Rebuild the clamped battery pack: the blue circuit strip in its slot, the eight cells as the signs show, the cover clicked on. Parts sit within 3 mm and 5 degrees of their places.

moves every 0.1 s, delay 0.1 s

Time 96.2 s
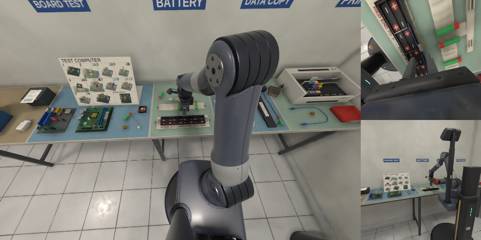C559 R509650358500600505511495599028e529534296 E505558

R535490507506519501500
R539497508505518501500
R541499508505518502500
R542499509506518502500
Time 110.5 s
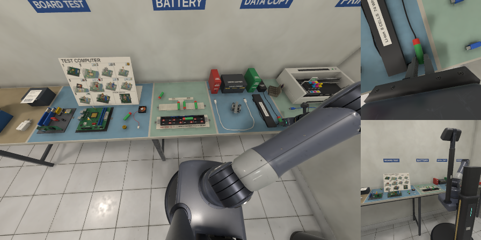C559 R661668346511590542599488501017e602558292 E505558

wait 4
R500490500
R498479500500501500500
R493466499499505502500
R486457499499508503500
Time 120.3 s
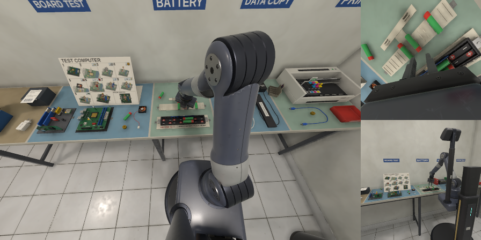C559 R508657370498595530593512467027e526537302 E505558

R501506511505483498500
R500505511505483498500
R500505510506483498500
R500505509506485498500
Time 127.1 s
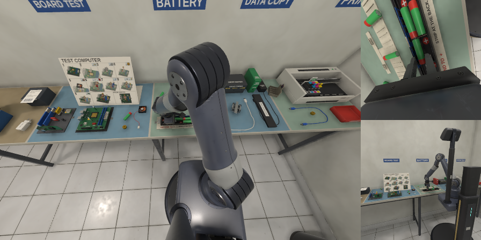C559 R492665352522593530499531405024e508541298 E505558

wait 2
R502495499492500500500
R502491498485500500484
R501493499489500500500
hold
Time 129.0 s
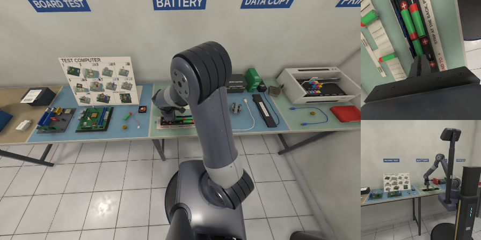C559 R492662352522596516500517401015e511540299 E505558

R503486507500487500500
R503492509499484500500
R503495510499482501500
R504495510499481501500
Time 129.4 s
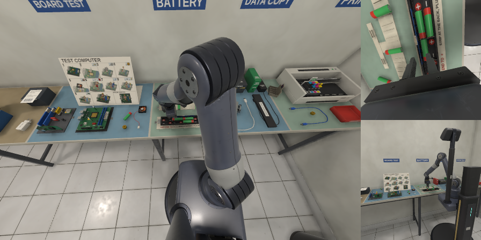C559 R493656356517597519520516403028e515538297 E505558

R504496510500481500500
R503496510500482500500
R503496510500482500500
R503497510501482500500
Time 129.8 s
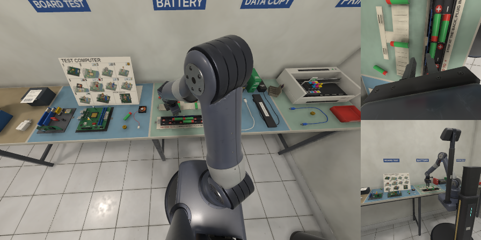C559 R494655360511597523546515413028e517537298 E505558

R503499509501482499500
R503500509501482499500
R503500509501482499500
R503501509502482499500
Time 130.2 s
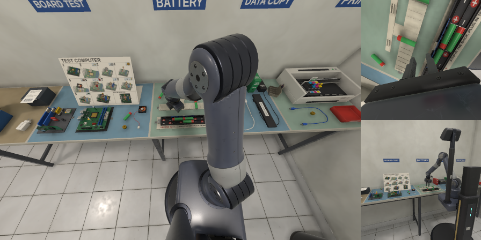C559 R495655364505596527568516428028e519537299 E505558

R503502509502482499500
R503503509502482499500
R503503509503481498500
R503504509503481498500
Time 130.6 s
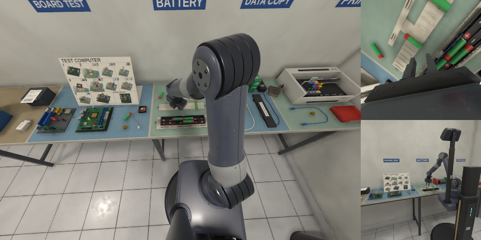C559 R496656369499595530585516450028e521538301 E505558

R503505509503482498500
R503505509503482498500
R503505508504482498500
R503505509504482498500
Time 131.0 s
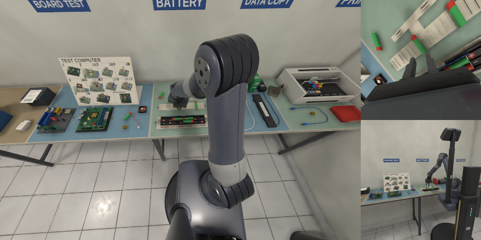C559 R497658373494594534596515476028e522539304 E505558

R502505508504483498500
R502504507504485498500
R502503505503489498500
R502502503502493499500
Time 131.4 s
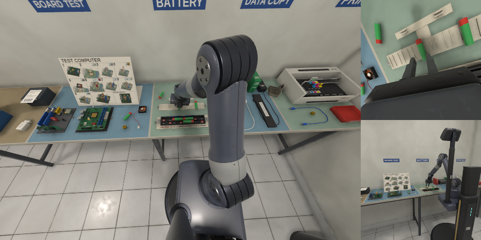C559 R497660376488592537599513500028e523541306 E505558

R501501501501496500500
hold
hold
hold
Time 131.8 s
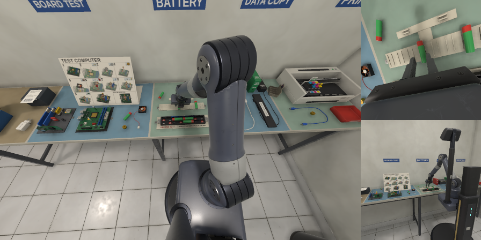C559 R498661377487592537599512505028e523541307 E505558

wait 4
R501504499501501500500
R502510499
R502514499
R502514499
R502510498
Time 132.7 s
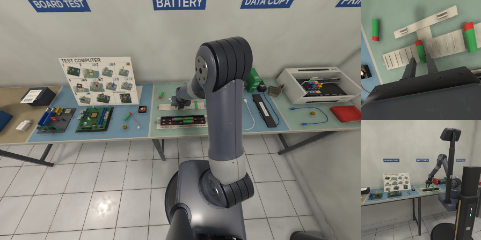C559 R498665377487592538599512504028e522544310 E505558

R501506498500500500484
hold
R500499501
hold
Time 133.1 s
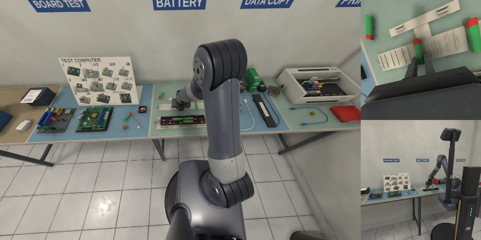C559 R498668376487592538599512504017e521544311 E505558

R501499500
hold
hold
R501491499
R501482498500501500500
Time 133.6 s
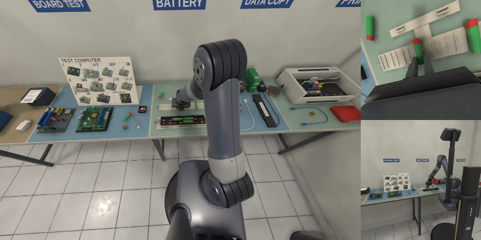C559 R498667377487592538599512504017e522544310 E505558

R500480495499506501500
R499484492497512502500
R498488490496515503500
R498491488495517503500
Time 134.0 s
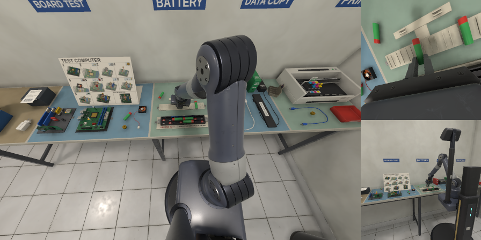C559 R497660374491593536598514489017e522540305 E505558

R498493487495518503500
R498492487496519503500
R498493487496519502500
R498494487496518502500
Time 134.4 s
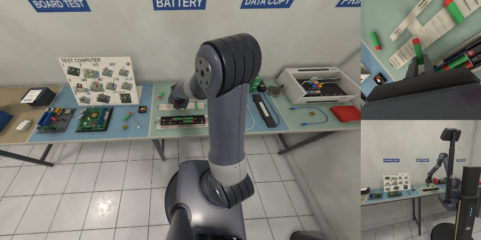C559 R496657369496595532591516461017e521538301 E505558

R497494488497518502500
R498494487497519502500
R498496487497519502500
R498498487497519502500
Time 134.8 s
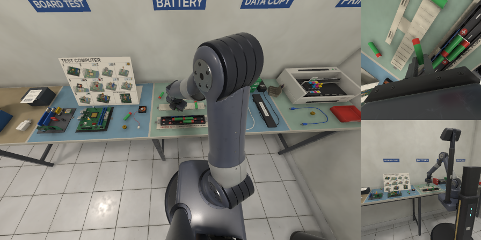C559 R495655363502596527576516437017e520536298 E505558

R498499487498519501500
R498499487498519501500
R497500486498519501500
R498502487499519501500
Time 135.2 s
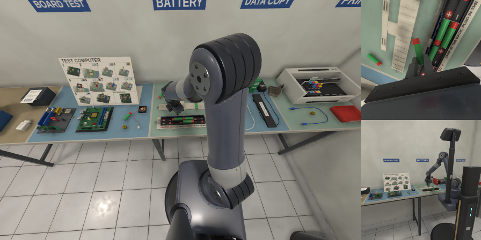C559 R494655358508597523555515418017e518536296 E505558

R498503486499519500500
R498504486499519500500
R497504486499519500500
R498505487500519500500
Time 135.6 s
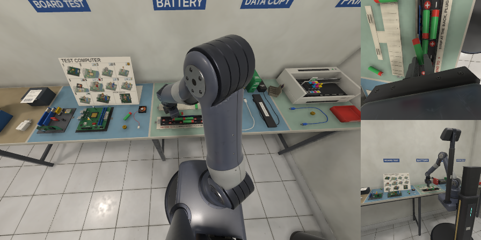C559 R493657352514597518529514405017e515537296 E505558

R498505487500519500500
R498504488500517500500
R499502491500513499500
R500501494500508499500
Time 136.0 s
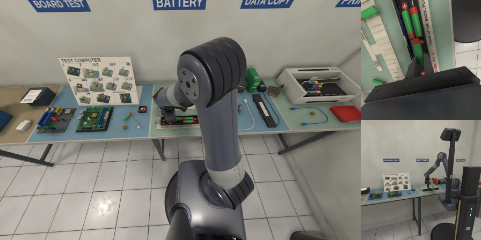C559 R491659347518597514505514401017e513538296 E505558

R500500497500504500500
hold
hold
hold
R501504500500499501500
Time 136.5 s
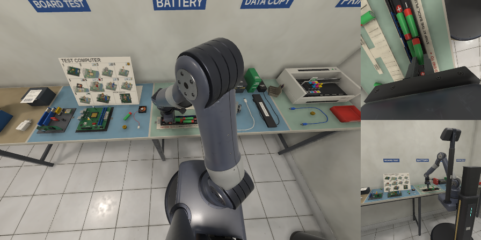C559 R491659347519597513501513401017e512538296 E505558

R501509500501499502500
R501510500
R501508500500500501500
R502506499
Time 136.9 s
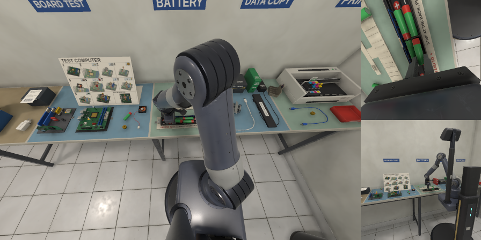C559 R491663347517598514502514401017e511539298 E505558

R503504499
hold
R503500500500500500510
R502500500500500500507
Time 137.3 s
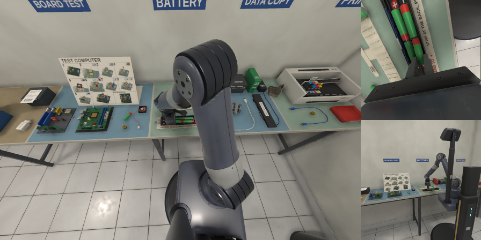C559 R492664347517598514502514401017e511540299 E505558

hold
hold
hold
R501499499
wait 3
R502496500493500500500
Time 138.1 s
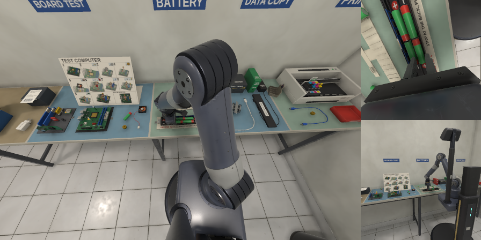C559 R492664347517598514502514401024e511540299 E505558

R502493499486500499484
R502494499489500500500
hold
hold
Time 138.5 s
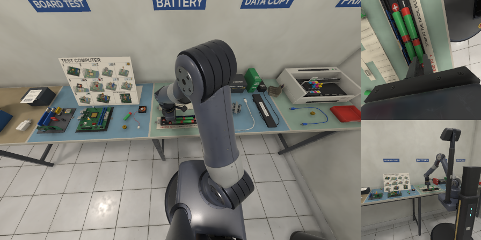C559 R492662347517599501502500400006e512541301 E505558

hold
R501503500
R501506500
R501507499
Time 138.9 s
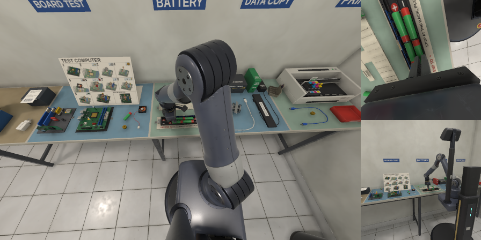C559 R492664347517599501502500400006e512541302 E505558

R501506499
hold
R501506499
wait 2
R501498499
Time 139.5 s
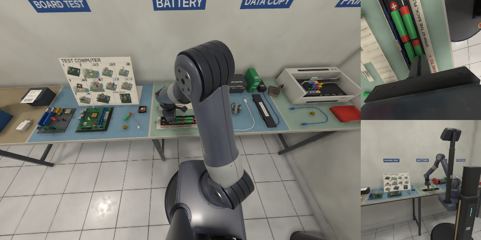C558 R492664347517599501502501400006e512542302 E505558

R500491500499500499522
R498483505500497500500
R494479512502492501500
R490483520503487501500
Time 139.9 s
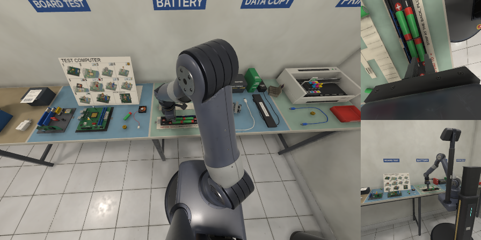C559 R491658349517599503507502400028e513540300 E505558

R486489527504484500500
R485492530504483500500
R485493530504482500500
R486494529505482500500
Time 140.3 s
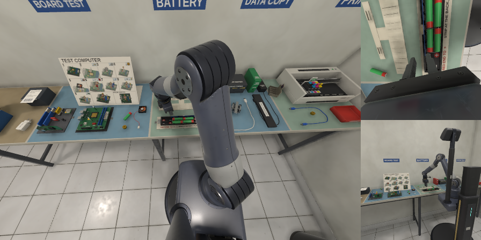C559 R484654362515598512532507406028e511542302 E505558

R485495529505483499500
R485497529505483499500
R485500529505483498500
R486502528505483498500
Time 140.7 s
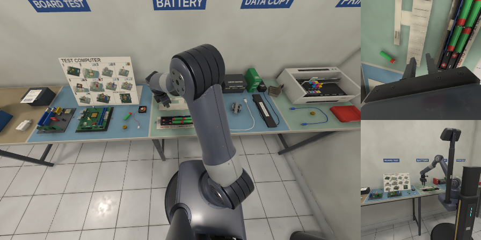C559 R478653375512597523555512418028e508546307 E505558

R486504528505482497500
R486507528506482497500
R485509528506483497500
R486510527506484496500
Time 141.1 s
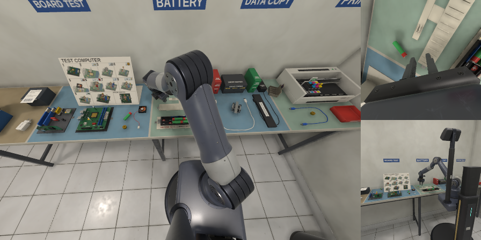C559 R471656387509594533576515436028e504553312 E505558

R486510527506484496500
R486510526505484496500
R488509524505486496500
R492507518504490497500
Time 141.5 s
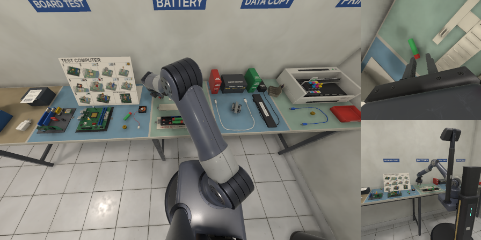C559 R465661399507591542589513457028e500561318 E505558

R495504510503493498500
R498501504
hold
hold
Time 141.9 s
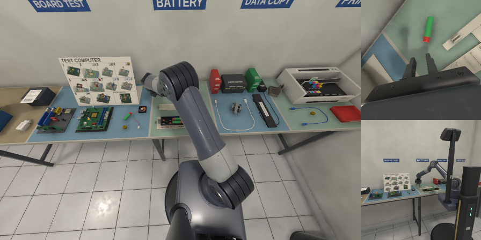C559 R463662402506589544592512463028e499563319 E505558

hold
R504497502499503501500
R507495505497506503500
R512494509494510505500
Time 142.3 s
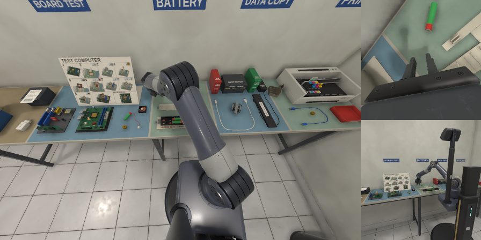C559 R465661403506590542590513458028e500563320 E505558

R515494511492514506500
R516497512492516506500
R515500512492516506500
R515503512492515505500
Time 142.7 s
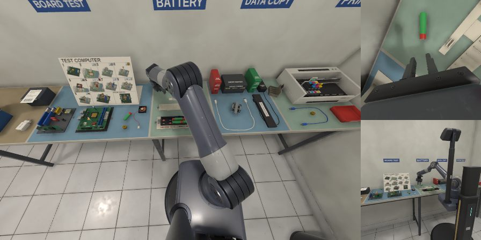C559 R471660409506595530577515438028e504567325 E505558

R514506510493514504500
R511505507495510503500
R507503504497506502500
R504500502499503501500
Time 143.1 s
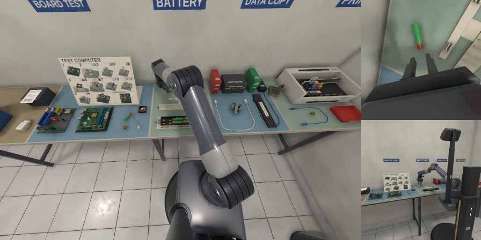C559 R475663412505598521566512426028e506573330 E505558

hold
R501499499
hold
R501499500
R507496504500502500500
